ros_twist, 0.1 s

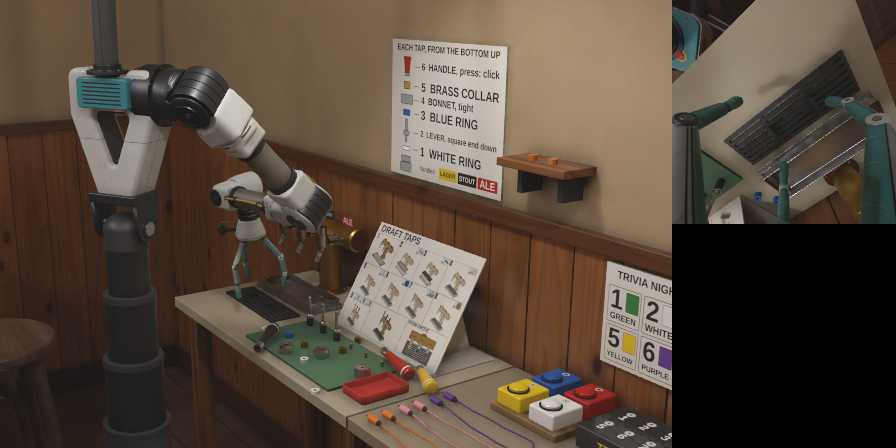R 505 -45 69, 13 -2 -99, 98 -17 13, 139, tips 0 -76 200, 66 38 200, -66 38 200. Base. Camera -1595 -1310 882, 87 42 -25, 43 -90 0

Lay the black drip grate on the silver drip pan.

twist: {linear: {x: -0.016, y: 0.037, z: 0.006}, angular: {x: 0.04, y: 0.06, z: -0.68}}
gripper: {position: 0.140}
thumb: {thumb_x: 0.000, thumb_y: 0.000, thumb_z: 0.000}
index: {index_x: 0.000, index_y: 0.000, index_z: 0.000}
middle: {middle_x: 0.000, middle_y: 0.000, middle_z: 0.000}
cmd_vel: {linear: {x: 0.000, y: 0.000}, angular: {z: 0.00}}
